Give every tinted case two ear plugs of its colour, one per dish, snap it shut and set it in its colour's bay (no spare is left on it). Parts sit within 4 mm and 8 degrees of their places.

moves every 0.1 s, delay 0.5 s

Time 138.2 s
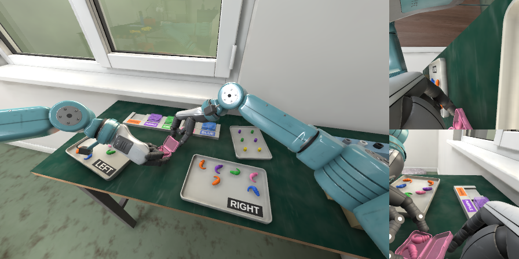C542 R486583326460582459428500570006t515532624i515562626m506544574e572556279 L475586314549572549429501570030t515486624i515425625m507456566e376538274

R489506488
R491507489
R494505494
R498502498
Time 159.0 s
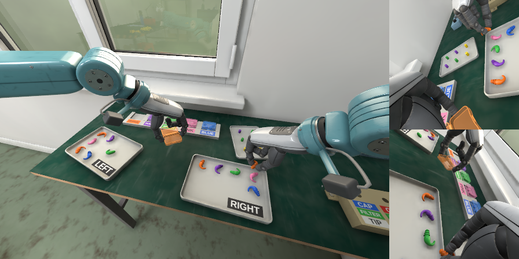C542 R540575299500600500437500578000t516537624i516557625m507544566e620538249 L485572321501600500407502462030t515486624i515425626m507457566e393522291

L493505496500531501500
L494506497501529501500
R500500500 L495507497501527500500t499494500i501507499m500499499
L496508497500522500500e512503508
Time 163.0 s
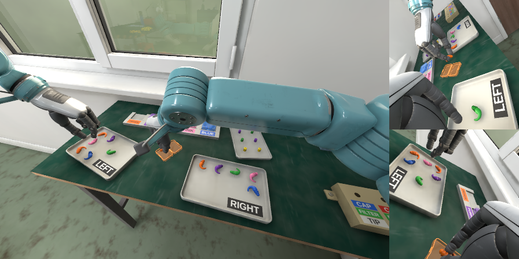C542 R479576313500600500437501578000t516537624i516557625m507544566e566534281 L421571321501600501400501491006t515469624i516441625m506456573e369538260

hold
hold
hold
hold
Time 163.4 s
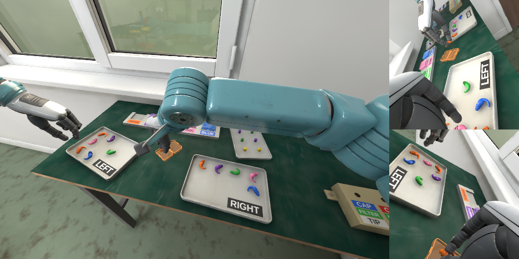C542 R479576313500600500437500578000t516537624i516557625m507544566e566534281 L408574322501600501401501485006t515469624i515439625m506456574e367540255

hold
R500512502500501501500 L501516496499501500500
R500522504500503501500 L502531492499502500500
R500521503 L501529494
R500511501t501503499i500496498 L500518498t500497500i500503500
R500505500t500501500i500499500 L500508500t500495500i501505500
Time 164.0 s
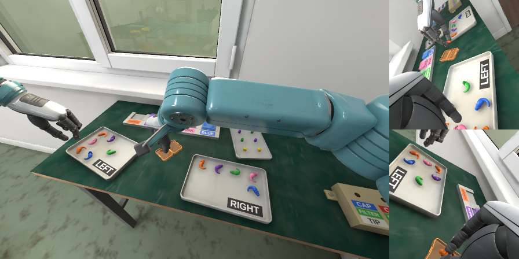C542 R479576313500600500437500578000t516537624i516557625m507544566e566534281 L408574322500600501401500486006t515469624i515438625m506456574e367540255

Rt500499500i500501500 L500503500i501505500
Rt500499500i500502500 Lt500496500i501505500
Rt500498500i500502500 Lt499500500i500501500
Rt500498500i500503500 L500500500t500496498i500505498m500500499
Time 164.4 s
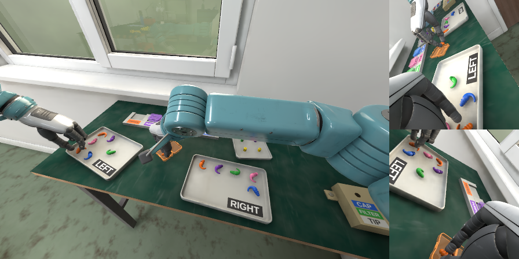C542 R479583314500600500440500580000t516537624i516557625m507544566e566538281 L409583320500600500401500487006t515469624i515438625m506456574e367541252

Lt501494498i501506498m500500497
Rt500498500m500499503 Lt501493498i501506498
R500499500m500500505 L500499500m500500497
R500494500i499501500m500500505 L500495500m500500497
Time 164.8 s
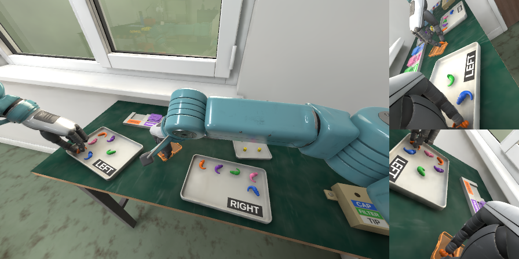C542 R479584315499600500440500580001t516535624i516559625m507544566e566539282 L409585320500600500401500487000t515465625i516443626m506456574e367541252

R501488501m500500505 L501490500m500500497
R503483504498500502500m500500502 L506484500
R506480508496499505500m500500502 L513479500m500500497
R512482515493497510500e518502498 L526477500500501500500
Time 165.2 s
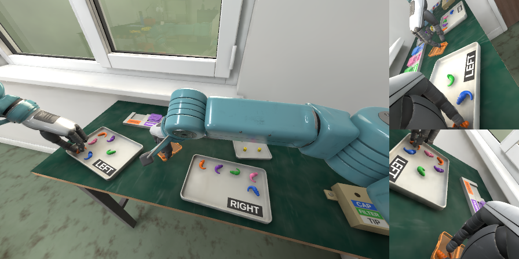C542 R479584315499600500440500580004t515533624i516561625m507543567e566539281 L409585320500600500401500487000t515464624i516444625m506456572e367541252

R517487522489496514500 L538479500
R520493527486495517500 L549484500
R521499528484495518500 L555489499
R521506528485495518500 L557494499e510490527
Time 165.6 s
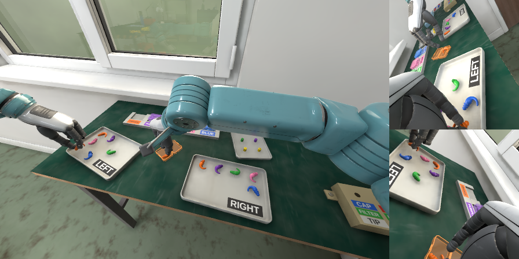C542 R480578316497600498439500580005t515533624i515562625m507543573e567537281 L410580320500600500401500487000t515464624i516444625m506456569e367541253

R519512526486496516500 L557497500e512487529
R514517519489497512500 L557500499
R509519512493498507500 L557503499
R504512506497499503500 L555505499
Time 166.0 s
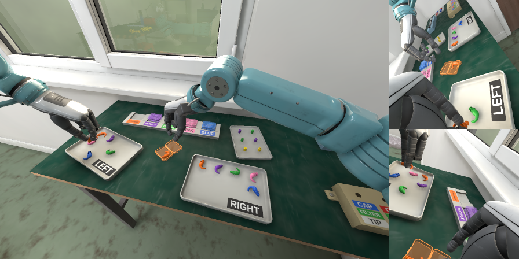C542 R486573324477595480434500575005t515533624i515562625m507543574e574541280 L428572319500600500401500488000t515464624i516444625m506456567e369539259

L551507499e524490531
L540510499e519492523
L528511500
L514508500
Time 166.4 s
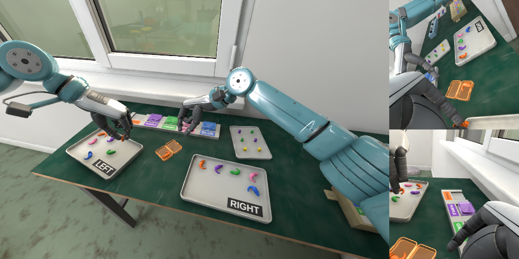C542 R493578333460583461430500572005t515533624i515562625m507543574e573552279 L452571319499600500401499488000t515464624i516444625m506456567e374534271

hold
hold
hold
hold
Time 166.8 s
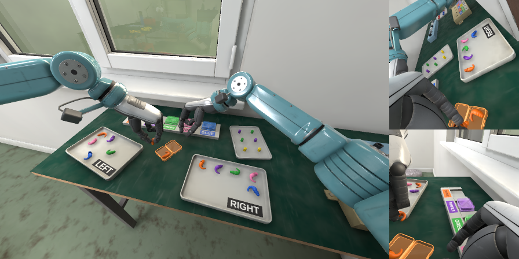C542 R493580334459582460430500571005t515533624i515562625m507543574e571554279 L470574318500600499401499488000t515464624i516444625m506456567e384530284

hold
hold
L499500501
hold
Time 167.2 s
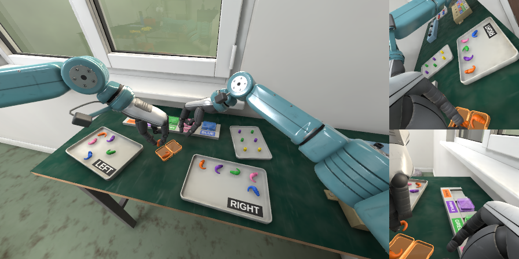C542 R493580334459582460430500571005t515533624i515562625m507543574e572554279 L474576318500600500401500488000t515464624i516444625m506456567e386530286

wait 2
L501512500500501500500
L501523499
R500501500 L501521499500501500500
L500512500t501496499i500504499m500500499
Lt500499500i500501500
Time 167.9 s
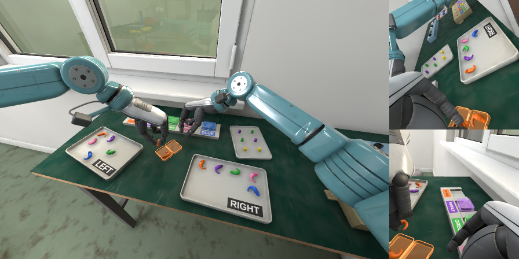C542 R493580334459582460430500571005t515533624i515562625m507543574e572554279 L474576319500600500401500488000t515464624i516444625m506456567e386530286

Lt500501500i500499500m500500501
L500500500t500501500i500499500m500500501
Lt500502500i500498500
Lt500502500i500497500
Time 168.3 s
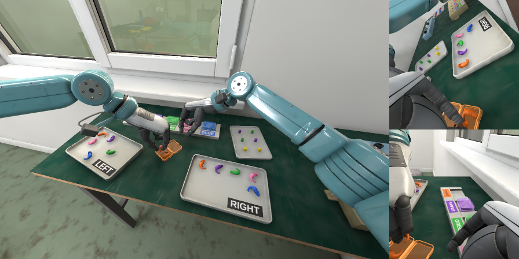C542 R493580334459582460430500571005t515533624i515562625m507543574e572554279 L474583318500600500401500489000t515464624i516444625m506456567e386533287

Lt500502500
Lt500501500i499497500m500500502
Lt500501500m500501504
Lm500501505
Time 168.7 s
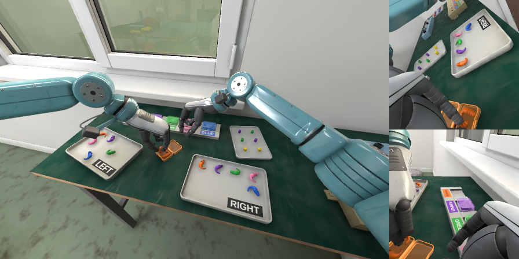C542 R493580334459582460430500571005t515533624i515562625m507543574e572554279 L474584318500600500401500490001t515465624i516443626m506456567e386533287

L500499500i500499500
L500494500m500500502
L500489499501501500500t500503500i500498500m500500502
L500485498504504501500t500508500i499492500
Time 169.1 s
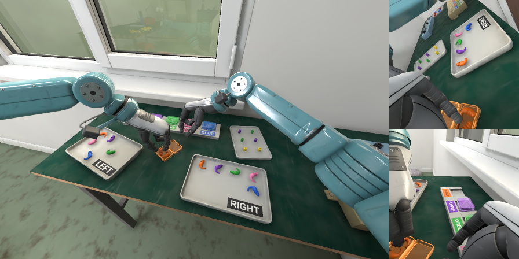C542 R493580334459582460430500571005t515533624i515562625m507543574e572554279 L474584318500600500401500489004t515467624i516440626m506456568e386533287

L499484497507508501500t500513500i499487500
L498486495510512500500t500516500i500483500
L498490494514516499500t500516500i500484500
L497494492516519498500e490500489
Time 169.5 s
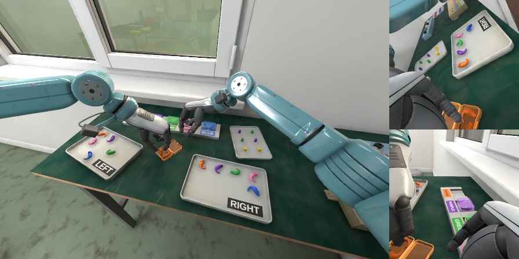C542 R493580334459582460430500571005t515533624i515562625m507543574e572554279 L474583318500600500401500490005t515467624i516439626m506457572e386533287

L496496492517521497500
L496498492517521496500
L496501493517521495500
R500500500 L495502493517522493500
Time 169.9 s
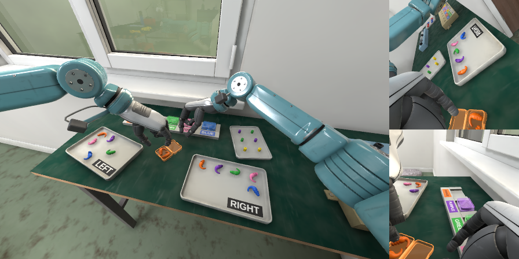C542 R493580334459582460430500571005t515533624i515562625m507543574e572554279 L474576317501599512400500504028t515482624i515423626m506457574e385531285

L495503493516522491500
L495505494515520491500
L495506495513519491500
L496508496510516492500
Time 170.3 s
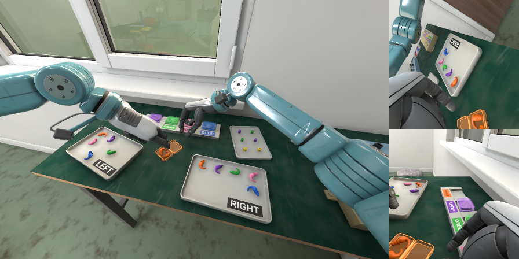C542 R493580334459582460430500571005t515533624i515562625m507543574e572554279 L473574315513593535406500534039t515490624i515416626m506457574e381533280

L497509497507512493500
L498506498504507496500
L499502500502502499500
hold
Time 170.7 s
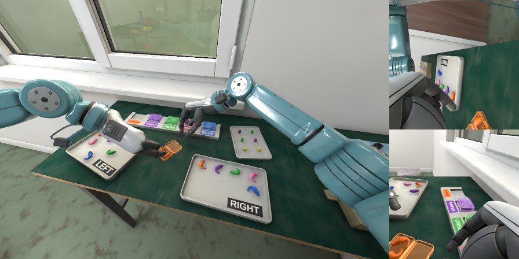C542 R493580334459582460430500571005t515533624i515562625m507543574e572554279 L471576312537580548421500561039t515491624i515416626m506457574e375538273

hold
R498506498500499500500 L506512506
R497512496 L512523511499500500500
R496515496 L511523511
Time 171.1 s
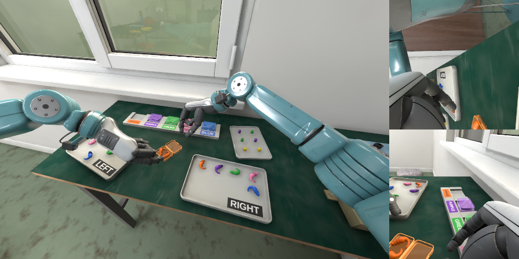C542 R493580334459582460430500571005t515533624i515562625m507543574e572554279 L471578311551572548431501572039t515491624i515416626m506457574e373540269

R497511496 L507516508
R498505497 L503508503
R499502499 L501503501
hold
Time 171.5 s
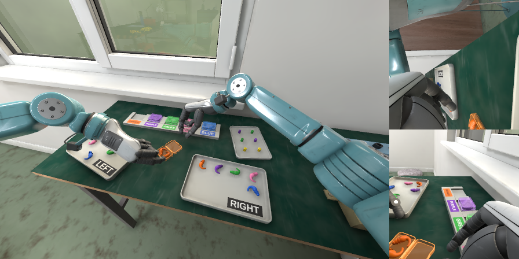C542 R493582334459582460429500571005t515533624i515562625m507543574e572555279 L472581313550572548430500572039t515491624i515416626m506457574e374540270

Lt500496500i500502500
Lt501493500i500504500
Lt501494500i500504500
Lt501496500i500505500
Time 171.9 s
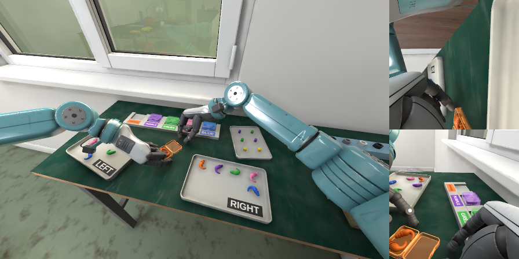C542 R492586332459582460429500571005t515533624i515562625m507543574e572558279 L475587316550572548430501572039t515491624i515416626m506457574e376542275

Lt501497500i500505500
Lt501497500i500505500
Lt501496500i500502500
Lt501497500i500504500
L500499500t502495499i501506499m500500497
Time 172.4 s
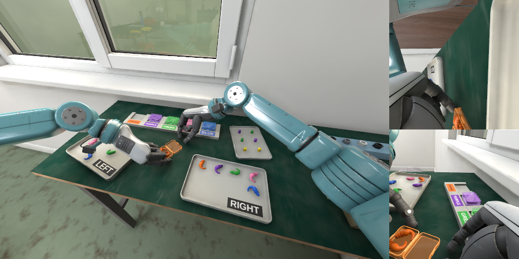C542 R492586332459582459429500571005t515533624i515562625m507543574e572558279 L475587316550572548430501572032t514486624i515420626m506457574e376542275

L500492500
R498500499 L500485500t501493499i501507499m500500497e500492500
R496500496 L500481500m500500497
R493500493 L501482500m500500497
R491501491 L500489500m500500497
R490500490 L500497500
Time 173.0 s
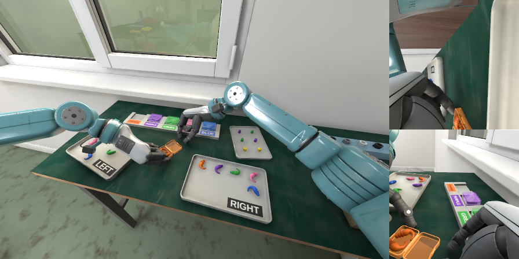C542 R492586332459582459429500571005t515533624i515562625m507543574e572558279 L475587316550572548430501572030t515485624i515424625m506457572e376542275

R495498495 L500509501m500499498
R500496500 L500517500
R500496500 L500517500
R497495497 L500514500
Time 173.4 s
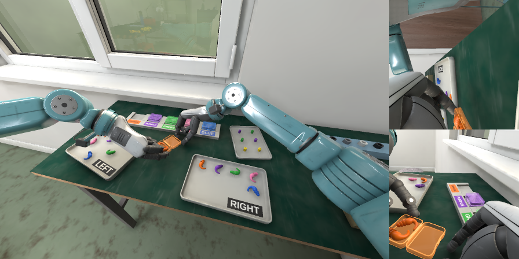C542 R490585330459582459429500571005t515533624i515562625m507543574e572558278 L475580316550572548430501572029t515485624i515424625m506457569e376539274

R494490494 L500509500
R492486492e502490502 L500505500
R489486488 L500503500
R486489486
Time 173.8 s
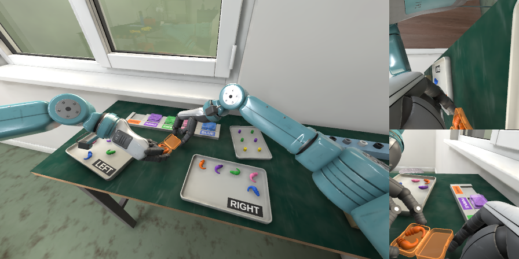C542 R488585328459582460430500571005t515533624i515562625m507543574e572558278 L475582316550572548430501572030t515485624i515424625m506456566e376540275

R484495485
R485500486
R488505488
R490507491
